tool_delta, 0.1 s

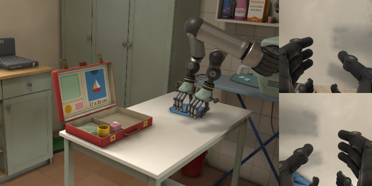R 338 577 1609, -26 96 -5, -80 -24 -56, 45, tips 0 -32 145, 23 30 147, 0 30 147, -23 30 147. L 275 576 1702, -16 97 -20, 80 24 54, 45, tips 0 32 145, 23 -30 147, 0 -31 146, -23 -30 147. Base. Camera 662, 2 28 96, 100 -6 0

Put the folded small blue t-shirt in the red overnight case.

R500500500500500500501t500499501i500500500m500501500r500501500 L500500500500500500501t500500501i500500500m500499500 B499505491
